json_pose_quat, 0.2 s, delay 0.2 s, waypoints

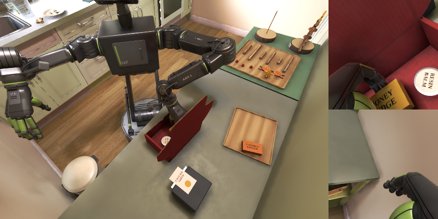R 489 -315 1055, 0 0 -100, 100 0 0, 96, tips 15 -12 123, 21 106 124, 4 106 125, -13 107 122, -28 104 102. L 461 188 825, 1 0 -100, -80 -60 -1, 46, tips 15 -15 124, 24 -76 125, 6 -76 125, -10 -42 58, -22 -41 52. Base. Camera 851 100 1534, -59 4 -81, 13 99 -4
{"right": {"position": [0.489, -0.315, 1.055], "rotation": [0.001, -0.707, -0.707, 0.000], "gripper": 0.096, "thumb": [0.015, -0.012, 0.123], "index": [0.021, 0.106, 0.124], "middle": [0.004, 0.106, 0.125], "ring": [-0.013, 0.107, 0.122], "little": [-0.028, 0.104, 0.102]}, "left": {"position": [0.461, 0.188, 0.825], "rotation": [0.004, -0.895, 0.445, -0.003], "gripper": 0.046, "thumb": [0.015, -0.015, 0.124], "index": [0.024, -0.076, 0.125], "middle": [0.006, -0.076, 0.125], "ring": [-0.010, -0.042, 0.058], "little": [-0.022, -0.041, 0.052]}, "base": [0.000, 0.000, 0.000]}

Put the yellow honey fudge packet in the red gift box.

{"left": {"rotation": [0.004, -0.897, 0.441, -0.004], "gripper": 0.060, "thumb": [0.015, -0.009, 0.124], "index": [0.024, -0.084, 0.125], "middle": [0.006, -0.084, 0.126], "ring": [-0.010, -0.042, 0.061], "little": [-0.022, -0.040, 0.055]}}
